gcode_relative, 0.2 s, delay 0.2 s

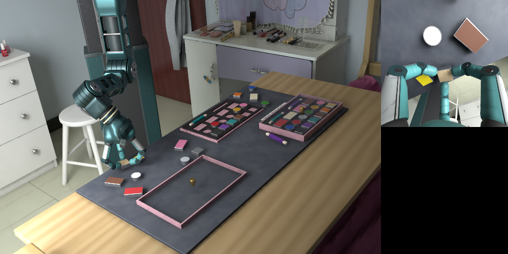R 348 -52 23, 0 0 -100, -43 -90 0, 31, tips 0 -25 136, 20 12 137, -20 11 136. Base. Camera 1492 -46 730, -87 16 -47, 23 97 -10

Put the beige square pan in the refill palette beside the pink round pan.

G91 G1 X0.2 Y-0.2 Z3.9 A0.0 B0.0 C0.0 S16.1
M100 (middle) 0.6 -1.1 -0.1
